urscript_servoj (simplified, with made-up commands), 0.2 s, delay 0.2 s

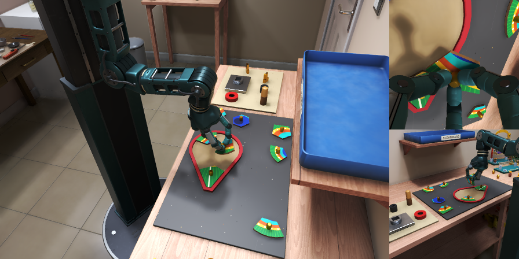R joints -22 -9 108 12 -112 13, 336 138 100, 39 23 -89, 90 12 43, 9, tips 0 -12 152, 12 7 151, -10 6 152. Torso joints 836. Base. Camera 763 -339 723, -57 49 -66, 69 72 -6
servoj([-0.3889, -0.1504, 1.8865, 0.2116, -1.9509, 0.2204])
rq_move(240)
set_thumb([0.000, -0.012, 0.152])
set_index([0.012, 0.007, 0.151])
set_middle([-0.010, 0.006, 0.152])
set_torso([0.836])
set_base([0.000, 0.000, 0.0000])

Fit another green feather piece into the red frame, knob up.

servoj([-0.2671, -0.2140, 1.9034, 0.5284, -1.9515, 0.6131])
rq_move(255)
set_thumb([0.000, -0.001, 0.146])
set_index([-0.002, -0.002, 0.143])
set_middle([0.005, -0.002, 0.143])
set_base([0.000, 0.000, 0.0003])
